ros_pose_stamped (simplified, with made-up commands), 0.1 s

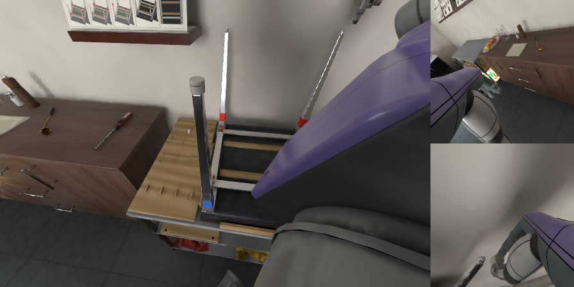R 193 -805 494, 0 0 -100, 7 -100 0, 6, tips 17 32 124, 16 60 125, 7 45 63, -11 43 55. L 435 407 592, 0 0 -100, -100 0 0, 96, tips 15 12 123, 21 -106 124, 4 -106 125, -13 -107 122. Base. Head -50 45. Camera 150 -63 533, 45 -54 -71, -77 -64 0
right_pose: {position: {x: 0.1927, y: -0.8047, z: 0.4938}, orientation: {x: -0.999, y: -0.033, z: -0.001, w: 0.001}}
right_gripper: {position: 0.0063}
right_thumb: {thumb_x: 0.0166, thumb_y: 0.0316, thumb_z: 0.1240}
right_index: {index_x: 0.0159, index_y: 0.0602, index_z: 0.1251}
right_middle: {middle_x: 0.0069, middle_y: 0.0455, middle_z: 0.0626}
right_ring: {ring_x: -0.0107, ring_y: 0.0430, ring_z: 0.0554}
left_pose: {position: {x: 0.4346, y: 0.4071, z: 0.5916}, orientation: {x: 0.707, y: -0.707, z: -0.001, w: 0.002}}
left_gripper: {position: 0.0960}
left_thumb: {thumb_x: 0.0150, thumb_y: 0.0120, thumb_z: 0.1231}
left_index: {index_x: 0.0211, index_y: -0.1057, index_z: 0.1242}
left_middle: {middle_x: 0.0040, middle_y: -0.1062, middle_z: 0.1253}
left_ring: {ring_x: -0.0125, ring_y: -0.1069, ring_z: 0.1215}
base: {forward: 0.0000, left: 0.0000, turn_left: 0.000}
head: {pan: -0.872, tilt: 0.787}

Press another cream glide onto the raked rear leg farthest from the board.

right_pose: {position: {x: 0.1923, y: -0.8045, z: 0.4938}, orientation: {x: -0.999, y: -0.033, z: 0.000, w: 0.000}}
right_gripper: {position: 0.0000}
right_thumb: {thumb_x: 0.0175, thumb_y: 0.0427, thumb_z: 0.1209}
right_index: {index_x: 0.0176, index_y: 0.0489, index_z: 0.1216}
right_middle: {middle_x: 0.0069, middle_y: 0.0446, middle_z: 0.0633}
right_ring: {ring_x: -0.0108, ring_y: 0.0431, ring_z: 0.0553}
left_pose: {position: {x: 0.4346, y: 0.4075, z: 0.5915}, orientation: {x: 0.707, y: -0.707, z: -0.002, w: 0.002}}
base: {forward: 0.0000, left: 0.0001, turn_left: 0.000}
